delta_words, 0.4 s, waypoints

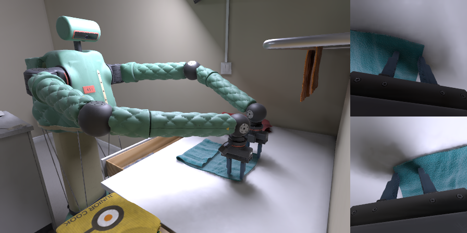R 227 462 700, 0 100 0, -77 0 64, 43. L 357 462 856, 0 100 0, 77 0 -64, 42. Base. Camera 1285, -1 29 96, 100 4 0

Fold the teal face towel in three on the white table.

R down 6 tipaway 0 L down 5 tipaway 0 B500500500
